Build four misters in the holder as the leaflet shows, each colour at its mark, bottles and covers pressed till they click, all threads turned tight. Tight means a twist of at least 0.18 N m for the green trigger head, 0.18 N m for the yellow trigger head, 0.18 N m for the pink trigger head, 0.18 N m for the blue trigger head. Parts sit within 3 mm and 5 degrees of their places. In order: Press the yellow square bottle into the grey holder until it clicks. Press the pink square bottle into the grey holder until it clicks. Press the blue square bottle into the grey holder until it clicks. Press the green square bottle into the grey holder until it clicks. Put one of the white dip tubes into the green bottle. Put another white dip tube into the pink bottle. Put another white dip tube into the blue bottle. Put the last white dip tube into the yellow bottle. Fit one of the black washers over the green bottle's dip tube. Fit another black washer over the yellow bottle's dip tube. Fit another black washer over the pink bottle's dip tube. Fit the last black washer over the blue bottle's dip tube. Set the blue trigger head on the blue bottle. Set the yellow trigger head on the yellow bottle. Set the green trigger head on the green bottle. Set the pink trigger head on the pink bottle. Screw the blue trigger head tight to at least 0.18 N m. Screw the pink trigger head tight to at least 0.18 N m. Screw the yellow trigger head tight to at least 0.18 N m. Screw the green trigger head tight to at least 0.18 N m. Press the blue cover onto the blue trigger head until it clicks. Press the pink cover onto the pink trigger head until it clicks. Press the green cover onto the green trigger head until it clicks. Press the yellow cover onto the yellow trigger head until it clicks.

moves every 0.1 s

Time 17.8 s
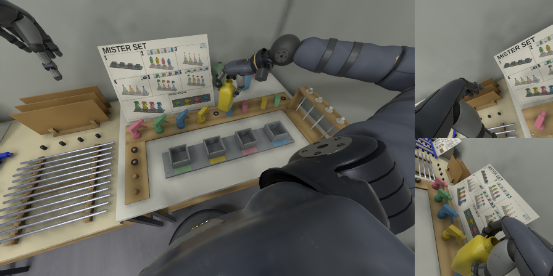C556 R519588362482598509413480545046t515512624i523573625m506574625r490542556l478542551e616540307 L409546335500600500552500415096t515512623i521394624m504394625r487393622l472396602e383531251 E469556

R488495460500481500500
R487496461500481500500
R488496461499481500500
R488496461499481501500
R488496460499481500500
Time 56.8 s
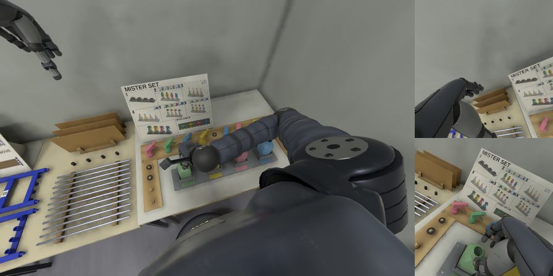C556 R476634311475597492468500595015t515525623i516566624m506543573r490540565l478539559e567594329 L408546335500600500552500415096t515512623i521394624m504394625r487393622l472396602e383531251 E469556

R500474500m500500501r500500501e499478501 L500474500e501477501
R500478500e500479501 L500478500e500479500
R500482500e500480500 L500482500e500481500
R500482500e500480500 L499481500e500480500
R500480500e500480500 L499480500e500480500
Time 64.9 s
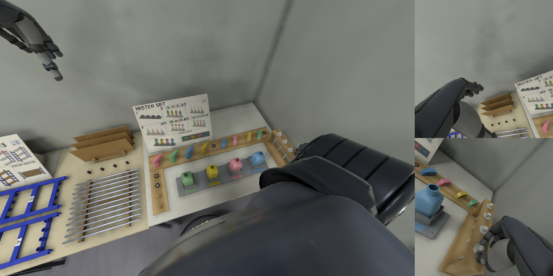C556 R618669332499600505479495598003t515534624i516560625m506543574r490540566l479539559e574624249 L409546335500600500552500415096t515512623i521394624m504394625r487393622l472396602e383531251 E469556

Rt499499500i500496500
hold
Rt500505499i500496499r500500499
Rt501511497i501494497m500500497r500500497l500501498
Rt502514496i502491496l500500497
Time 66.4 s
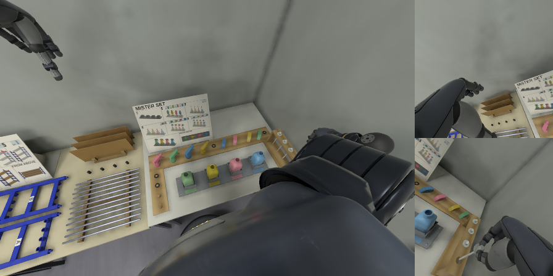C556 R615638332499600505475495597000t515536624i516558625m507544565r490541557l478541552e582620247 L409546335500600500552500415096t515512623i521394624m504394625r487393622l472396602e383531251 E469556

R453490493500482501500m500501498r500502499l500501499e493501492
R450497492499481501500e490502493
R449500492499480501500e490503492 L499500500
R450500493500480500500e498497487
R451500493500481500500e507492483
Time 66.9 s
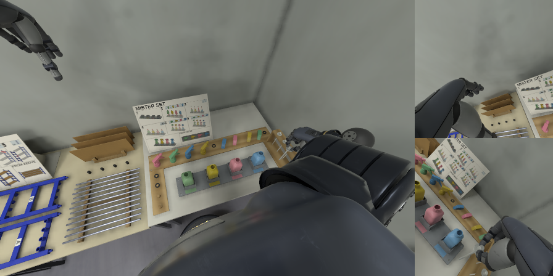C556 R588635328498600504443495582000t515536624i516558625m507545563r490543556l478542551e579621242 L408546335500600500552500415096t515512623i521394624m504394625r487393622l472396602e383531251 E469556

R451500492500481501500e515487483
R450500492500480501500e520485487
R450500492500481501500e527481492
R450500493500481501500e526484499
R450500493500481501500e515494509
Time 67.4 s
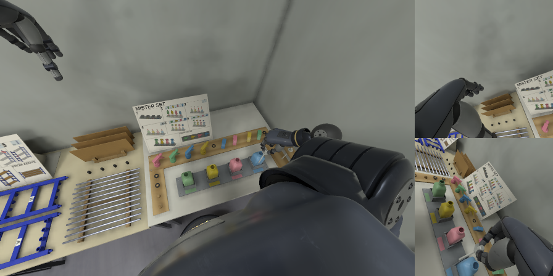C556 R561635323497600503418496557000t515536624i516558625m507545563r490543556l478542551e590613237 L409546335500600500552500415096t515512623i521394624m504394625r487393622l472396602e383531251 E469556

R450500493500481501500e505503516
R450500493500481501500e501507521
R450499493500481501500e500509526
R450499493500481501500e498510531
R451499493500481501500e495510534
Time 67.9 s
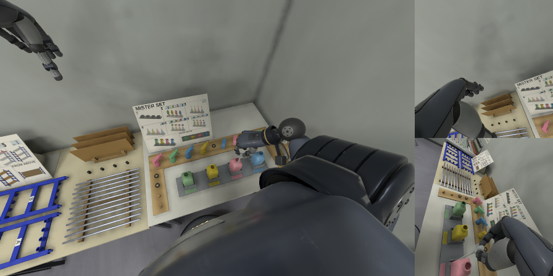C556 R534635319496600501403496524000t515536624i516558625m507545563r490543556l478542551e591616250 L408546335500600500552500415096t515512623i521394624m504394625r487393622l472396602e383531251 E469556

R451499493500481501500e491511537
R451500493500481500500e486511539
R450500493500481500500e480511541
R449499493500481501500e475511540
R450499493500481501500e469511539
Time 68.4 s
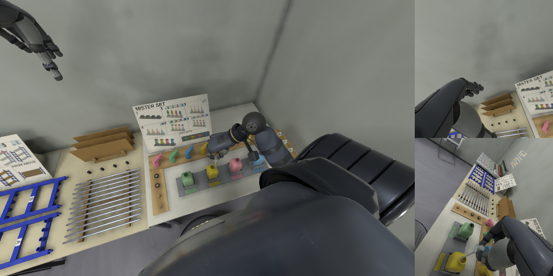C556 R507635315496600500401496488000t515536624i516558625m507545563r490543556l478542551e582622271 L409546335500600500552500415096t515512623i521394624m504394625r487393622l472396602e383531251 E469556

R450499492500481501500e464509537
R450499492500481501500e460507535
R451500493500481501500e458504531
R454502493500482501500e459502525
R465505494500487501500
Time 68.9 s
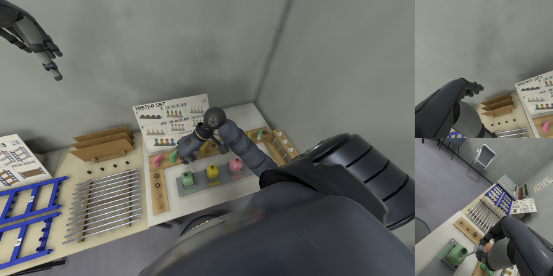C556 R480635311496600498411496454000t515536624i516558625m507545563r490543556l478542551e560625289 L409546335500600500552500415096t515512623i521394624m504394625r487393622l472396602e383531251 E469556

R478508496500492501500
R490505498500496501500
hold
hold
hold
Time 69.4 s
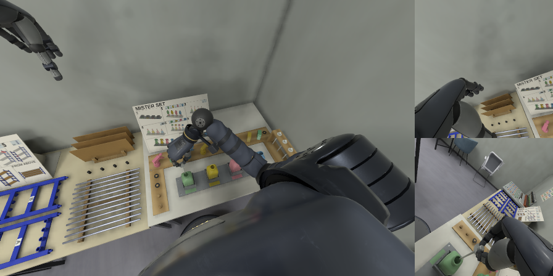C556 R474637310495600498415495447000t515536624i516558625m507545563r490543556l478542551e555625291 L408546335500600500552500415096t515512623i521394624m504394625r487393622l472396602e383531251 E469556

R501504501499500500500
R502510502
R502519502499500500500
R501528500
R500534499t503510497
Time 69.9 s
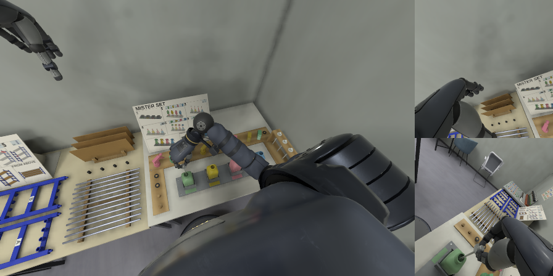C556 R475645310495600496415494447000t515536624i516558625m507545563r490543556l478542551e558625289 L409546335500600500552500415096t515512623i521394624m504394625r487393622l472396602e383531251 E469556

R500535500e504503488
R500535500e502503488
R500532500
R500525500
R500518500
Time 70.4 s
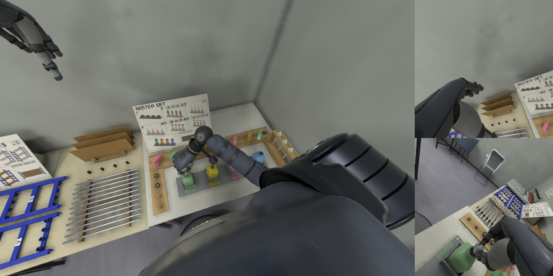C556 R475662311496600496415494447000t516536624i516558625m507545563r490543556l478542551e560627284 L409546335500600500552500415096t515512623i521394624m504394625r487393622l472396602e383531251 E469556

R500514500
R501512499
R500507499
hold
hold
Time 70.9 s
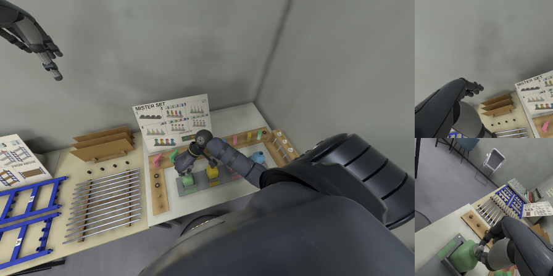C556 R475667311495600497415494448000t516536624i516558625m507545563r490543556l478542551e560627284 L408546335500600500552500415096t515512623i521394624m504394625r487393622l472396602e383531251 E469556

hold
R500501500t501508498i501493498
R500499500t500503499i500497499
R500497500t500499500i500501500
R501495500t500498500i500502500
R503488501500501500500t500497500i499503500
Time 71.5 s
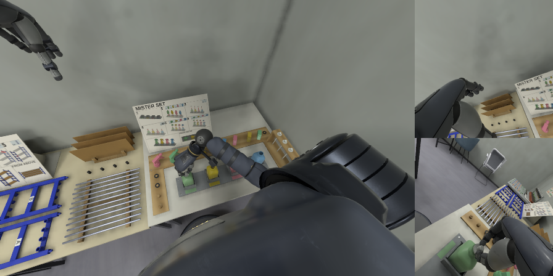C556 R475665311495600497415494448004t516533624i516559625m507545563r490543556l478542551e560627284 L408546335500600500552500415096t515512623i521394624m504394625r487393622l472396602e383531251 E469556

R508481503500504500500t500496500i499504500
R523483508500510500500t500488500i500512500m500501503r500500503l500498504e518498492
R538490512500515500500i500511500m500499504r500499504l500499503e530496484
R546496515500518500500i500508500m500499508r500498507l501498506e536494480
R547499516500519500500t499497500m499499508r500499504l501500503e535492478
